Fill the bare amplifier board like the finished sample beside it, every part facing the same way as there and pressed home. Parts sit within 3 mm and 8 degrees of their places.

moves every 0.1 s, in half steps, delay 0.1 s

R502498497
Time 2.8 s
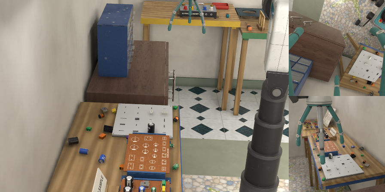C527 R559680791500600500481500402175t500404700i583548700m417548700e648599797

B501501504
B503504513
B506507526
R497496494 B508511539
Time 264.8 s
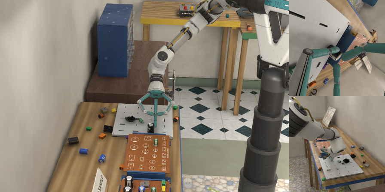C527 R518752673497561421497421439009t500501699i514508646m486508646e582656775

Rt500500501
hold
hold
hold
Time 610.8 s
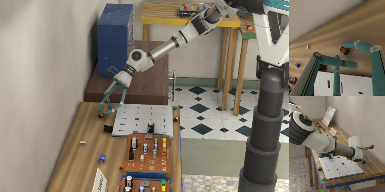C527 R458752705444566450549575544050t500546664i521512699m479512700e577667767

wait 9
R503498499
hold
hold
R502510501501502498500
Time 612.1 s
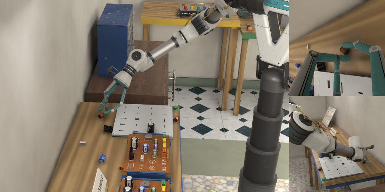C527 R458752705444566450549575544037t500530679i519511699m481511700e577667767

R502522501
R502530501501502498500
R503528499
R503518499
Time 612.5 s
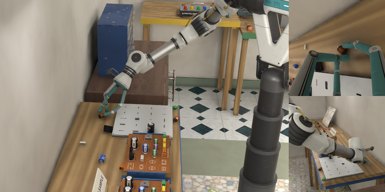C527 R458755706444567451550574544037t500530679i519511699m481511700e577668766

R501510498
hold
hold
hold
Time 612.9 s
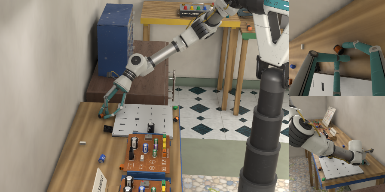C527 R458758706444567451550574544037t500530679i519511699m481511700e577671764

Ri490494500m511493500
Ri488493500m513492500
Ri488493500
Ri485493499m515494497
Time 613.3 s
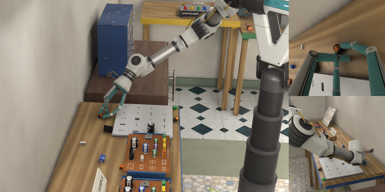C527 R458758706444567451551574544028t500530679i515507701m486505701e577671764

Ri482495497m518494495
Ri482496496m518496495
Rm517498496
Ri481496494m516501496
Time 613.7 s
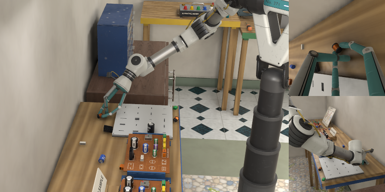C527 R458758706444567451551574544026t500530679i515505703m488501702e577671764

Ri481495494
hold
hold
Re505516487
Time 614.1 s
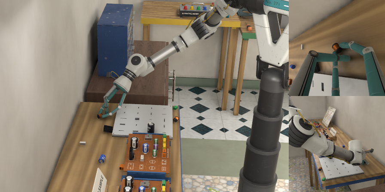C527 R458758706444567451551574544026t500530679i514505703m487502702e577671764

Re515530478
Re521544466
Re524550461
R504490498e521540466
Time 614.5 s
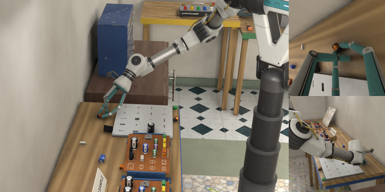C527 R458758706444567451550574544026t500530679i514505703m487502702e579674762

R507470492e513514489
R513448482496504495500e505482516
R521430463485516482500e492458539
R531422446473528466500e481444546
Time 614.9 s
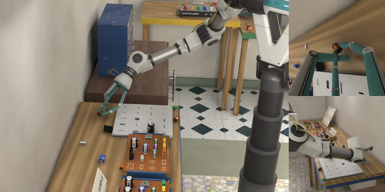C527 R459753704444567451552574542026t500530679i514505703m487502702e582677760

R542420425463538452500e473440544
R550424411456546443500
R555432403457550439500
R558440397458552437500
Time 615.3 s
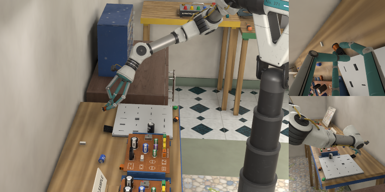C527 R466740691452570448577562512026t500530679i514505703m487502702e579666768

R560448394459552438500
R562454390460552436500
R563460389463552435500e462502486
R562466386466552435500e460512477
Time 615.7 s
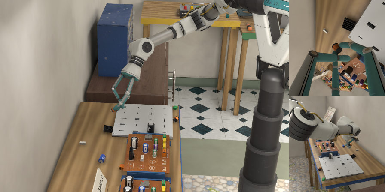C527 R477732673462573444592529475026t500530679i514505703m487502702e574662769

R564474387468552434500e464524470
R565480385468552434500e471540458
R565484385471552433500e477552448
R565488385474552432500
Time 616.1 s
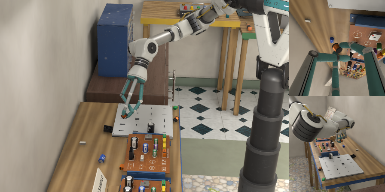C527 R488728654472575440583487446026t500530679i514505703m487502702e568666765

R565494385477552432500
R566500383478554433500
R565508385479554431500
R564518387482552430500
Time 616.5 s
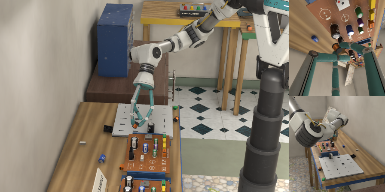C527 R499728634483575436550451429026t500530679i514505703m487502702e565677753

R563530389485552429500
R559542396487546438500
R553554410492534454500
R542562434495520472500
